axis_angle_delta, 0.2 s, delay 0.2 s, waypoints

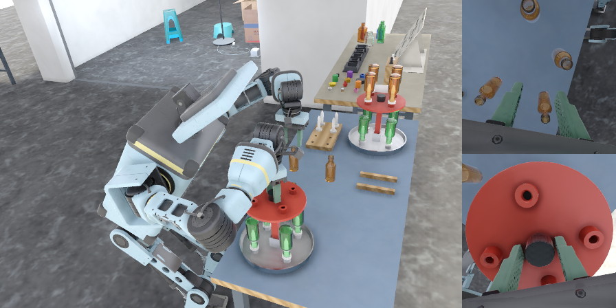R 455 -124 228, 1 0 -100, 62 -79 1, 44. L 454 198 220, 0 0 -100, -98 19 0, 44. Base. Camera 701 -1032 995, -32 78 -54, 94 31 -11

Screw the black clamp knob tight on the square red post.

right position: 0.0 0.0 0.0; rotation: 0.00 0.00 1.00 26.6
left position: 0.0 0.0 0.0; rotation: 0.34 0.73 0.59 0.2
base: 0.0 0.0 0.0
